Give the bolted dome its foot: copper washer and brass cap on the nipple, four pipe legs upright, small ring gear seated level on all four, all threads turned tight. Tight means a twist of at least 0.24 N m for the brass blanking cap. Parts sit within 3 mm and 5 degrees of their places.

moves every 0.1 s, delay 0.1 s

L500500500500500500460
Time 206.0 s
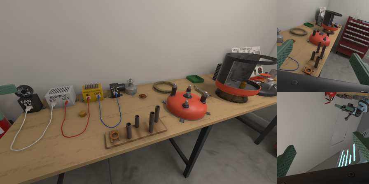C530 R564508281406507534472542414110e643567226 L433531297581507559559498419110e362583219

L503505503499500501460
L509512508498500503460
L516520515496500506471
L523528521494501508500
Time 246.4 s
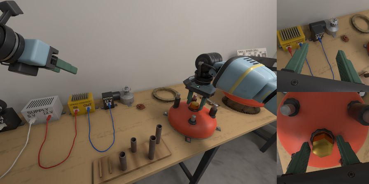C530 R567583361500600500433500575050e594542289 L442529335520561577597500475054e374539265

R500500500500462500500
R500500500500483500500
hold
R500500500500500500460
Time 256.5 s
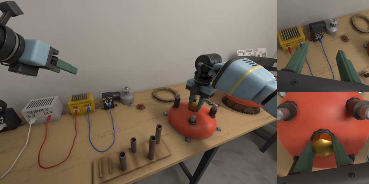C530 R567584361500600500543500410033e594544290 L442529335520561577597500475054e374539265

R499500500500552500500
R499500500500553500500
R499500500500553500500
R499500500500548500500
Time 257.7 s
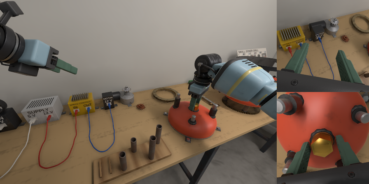C530 R567584360500600500427500431050e594545290 L442529335520561577597500475054e374539265

R500500500500495500500
R500500500500476500500
R500500500500458501500
R501500500500452500500
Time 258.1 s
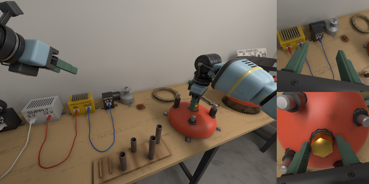C530 R567584360500600500439500420050e594545290 L442529335520561577597500475054e374539265

R501500500500451500500
R500500500500450500500
R500500500500450500500
R500500500500450500500
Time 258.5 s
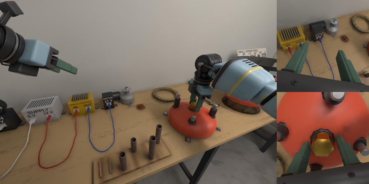C530 R567584360500600500500500400050e594544290 L442529335520561577597500475054e374539265

R500500501500450500500
R500500501500450500500
R500500500500450500500
R500500500500451500500
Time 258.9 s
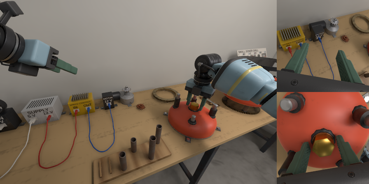C530 R567584361500600500576500435050e594544290 L442529335520561577597500475054e374539265

R500500500500451501500
R500500500500451501500
R500500500500451500500
R500499500500450500500
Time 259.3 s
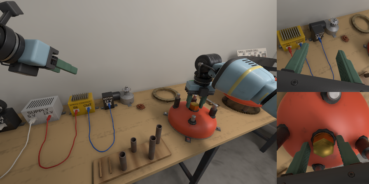C530 R567584361500600500600500505050e594543290 L442529335520561577597500475054e374539265

R500499500500450500500
R500500500501450500500
R500500500500450500500
R500500500500451500500
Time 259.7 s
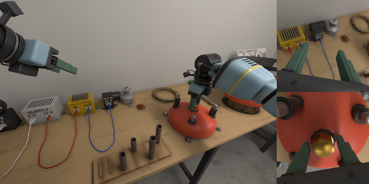C530 R567584361500600500569500573050e594543290 L442529335520561577597500475054e374539265

R500500500500451500500
R501500500500450500500
R500500500500454500500
R500500500500473500500
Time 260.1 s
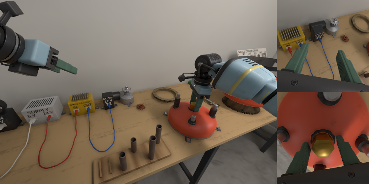C530 R567584361500600500500500600050e594543290 L442529335520561577597500475054e374539265

hold
hold
R500500500500500500460
R500500500500500500460
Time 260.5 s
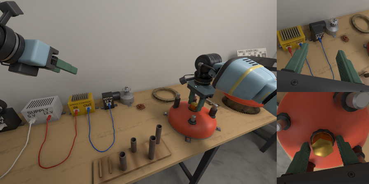C530 R567584361500600500476500597050e594543290 L442529335520561577597500475054e374539265

R499500500500500500460
R500500500500500500465
hold
hold
R499500500500501500500
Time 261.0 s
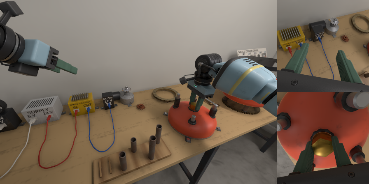C530 R567584361500600500476500597034e594543290 L442529335520561577597500475054e374539265

R499500500500503500500
R499500500500506500500
R499501500500514500500
R499501500500521500500
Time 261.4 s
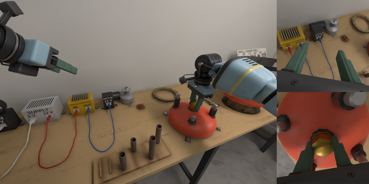C530 R567584360500600500483500599033e594543290 L442529335520561577597500475054e374539265

R499501500500524500500
R499501500500525500500
R499501500500526500500
R499501500500526500500
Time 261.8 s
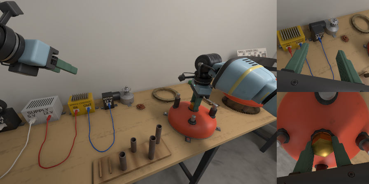C530 R567584361500600500520500598033e594543290 L442529335520561577597500475054e374539265

R499501500500525500500
R499501500500525500500
R499501500500526500500
R499501500500526500500e501497499
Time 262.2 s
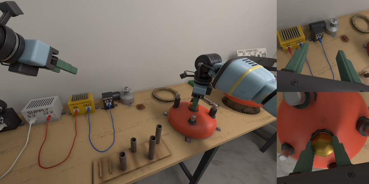C530 R567584361500600500551500586033e594543290 L442529335520561577597500475054e374539265

R499501500500526500500
R500500500500493500500
hold
hold
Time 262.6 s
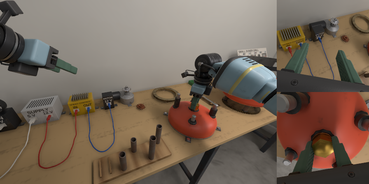C530 R567584360500600500560500580034e594542289 L442529335520561577597500475054e374539264

hold
hold
R500500500500500500521
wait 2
R501500500
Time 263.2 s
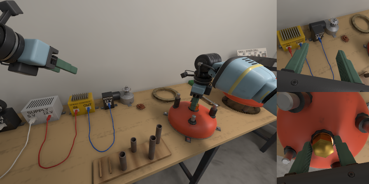C530 R567584361500600500560500580043e594542290 L442529335520561577597500475054e374539265

hold
hold
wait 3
R501500500
hold
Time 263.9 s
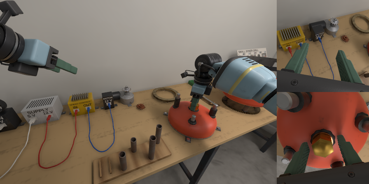C530 R567584361500600500560500580054e594542290 L442529335520561577597500475054e374539265

hold
hold
R500490499
R498480498501501500489
R488476492503502503500e507496497
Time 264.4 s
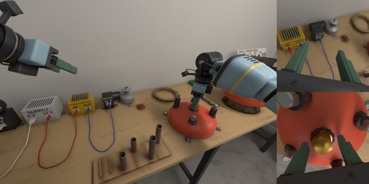C530 R567581360500600500560500580054e594541289 L442529335520561577597500475054e374539264

R476480484505503506500
R466487477507505508500
R459492472508506510500
R456495470509506510500
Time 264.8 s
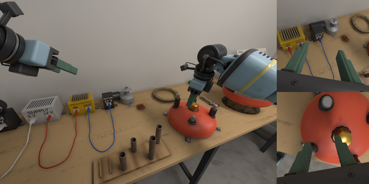C530 R555574352491599509565499576043e600541287 L442529335520561577597500475054e374539264

R456496470510506510500
R455497470510506510500
R455497471510506510500
R454498472510506509500
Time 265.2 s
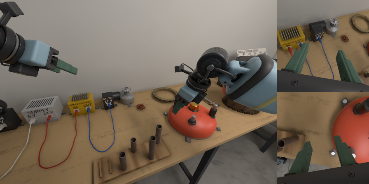C530 R536572339479594526572497570043e607546283 L442529335520561577597500475054e374539265

R454497472510506508500
R455498472510506508500e491502506
R455499472510506509500e487501508
R457501471510506509500
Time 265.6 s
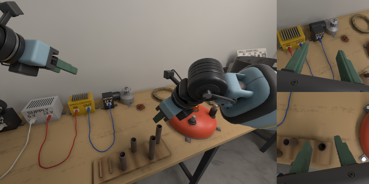C530 R516571326470585543578496562043e605548284 L442529335520561577597500475054e374539265

R459505469510506508500
R462509467510507508500
R465512466510508508500
R469515466510508507500
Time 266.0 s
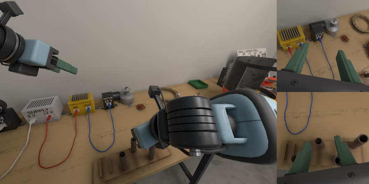C530 R499574312465573559585497553043e594550290 L442529335520561577597500475054e374539265

R472516467509507507500
R480512474507505506500e467510507
R488509482505504504500e477500505
R494505492e488495503
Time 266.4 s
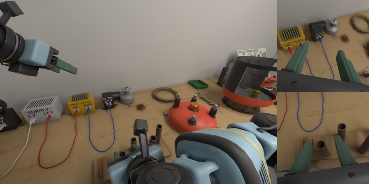C530 R489580299465562570589500545043e578556294 L442529335520561577597500475054e374539265

hold
R500500500
hold
R500501501
R499509504
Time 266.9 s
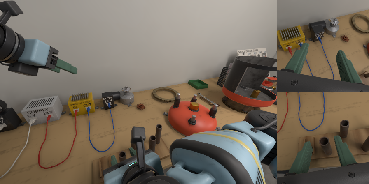C530 R488581297465561571590500544043e574555295 L442529335520561577597500475054e374539265

R498518507
R498521509
R497519510500499500500
R497515509
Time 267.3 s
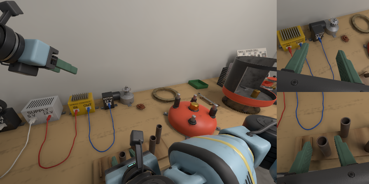C530 R487587300465561571590500544043e575559294 L442529335520561577597500475054e374539265

R498511507
R499506503
hold
R500500500
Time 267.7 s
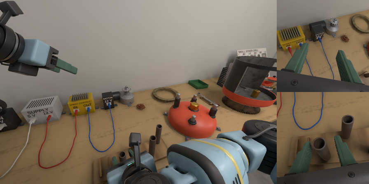C530 R486592303465561571589500545043e576562293 L442529335520561577597500475054e374539265

R500500500500500500460
R500500500500500500460
R500500500500500500462
hold
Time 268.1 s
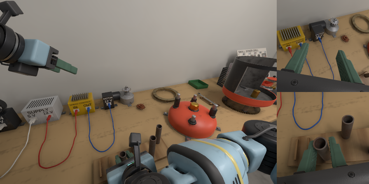C530 R486592303465561571589500545021e576562293 L442529335520561577597500475054e374539265

hold
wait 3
R500491500
R500482500
R500473501e499481503
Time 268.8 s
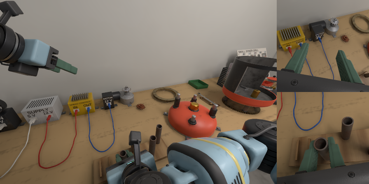C530 R486589303465561571589500545020e576561293 L442529335520561577597500475054e374539264

R503467504500501500500e503477503
R514466513500502501500e516479499
R526468523500504501500
R532471529500505501500
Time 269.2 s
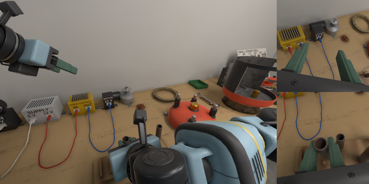C530 R490576307466561572590500543020e579552294 L442529335520561577597500475054e374539265

R534474531501505501500
R537478530501505501500
R540482529501505501500e537493484
R543486527500505500500e539492481
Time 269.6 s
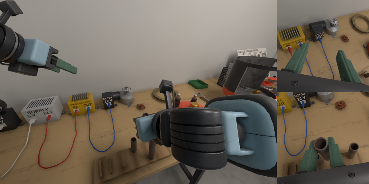C530 R506565320471560574593502536020e595548289 L442529335520561577597500475054e374539265

R545490524500505500500
R547494521500505500500
R549498519500505500500
R550499518500505499500e533501473
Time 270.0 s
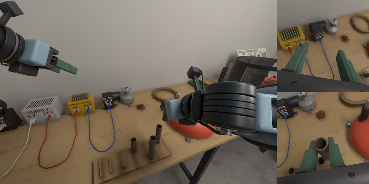C530 R526561331476560576596502529020e611546280 L442529335520561577597500475054e374539265

R549499517500505499500e529498473
R549498517500505499500
R550497518500505499500
R549496519499505499500
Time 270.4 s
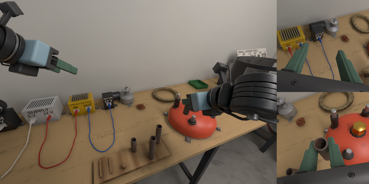C530 R548561339483560578598501521020e624547269 L442529335520561577597500475054e374539265

R548493519499506500500
R548492519500506500500
R547492519500505499500e511496484
R546494519500505499500e510495485
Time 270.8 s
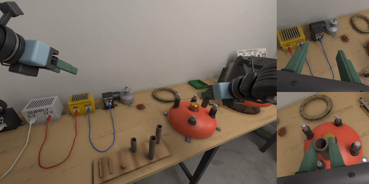C530 R569558348489561578599501513020e632547260 L442529335520561577597500475054e374539264

R543498518500505500500
R531505513500504500500
R517509507
R507507503
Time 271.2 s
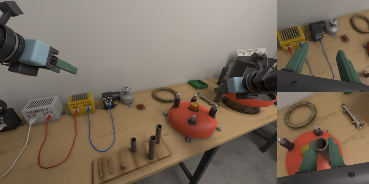C530 R585558355494561579600501507020e635546255 L442529335520561577597500475054e374539264

hold
hold
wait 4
R499499500
hold
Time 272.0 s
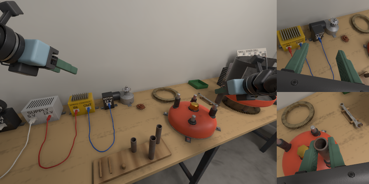C530 R586559355494561579600500507020e635547254 L442529335520561577597500475054e374539265

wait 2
R500501499
R500504499
R500505499
R499505500
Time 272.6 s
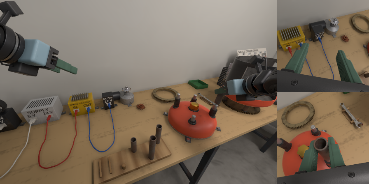C530 R586560355494561579600500507020e635547254 L442529335520561577597500475054e374539265

R500505500
R500506500
R500505500
R500505500
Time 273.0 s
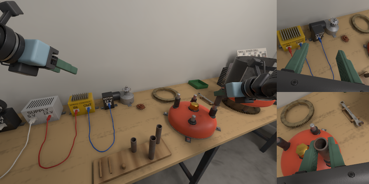C530 R585562355494561579600500507020e635548254 L442529335520561577597500475054e374539265

R500505499
R500505499
R500505500
R500505500
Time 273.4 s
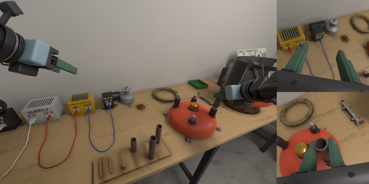C530 R585565355494561579600500507020e636549253 L442529335520561577597500475054e374539264

R500505500
R500505500
R500505500
R500505500
